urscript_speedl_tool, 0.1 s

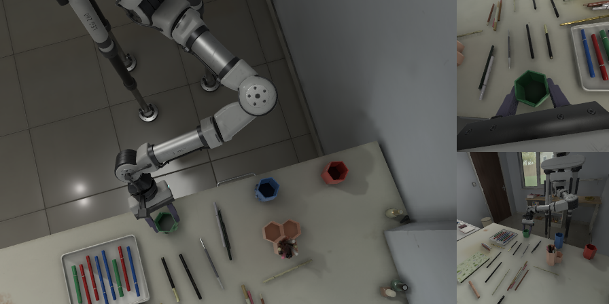R -186 1208 35, 32 74 -60, -89 0 -46, 53. Camera 1258, -1 98 19, 100 1 0

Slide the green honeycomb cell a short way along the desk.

speedl(in_tool([-0.014, -0.005, -0.012, -0.08, 0.01, 0.08]), a=5)
rq_move(154)
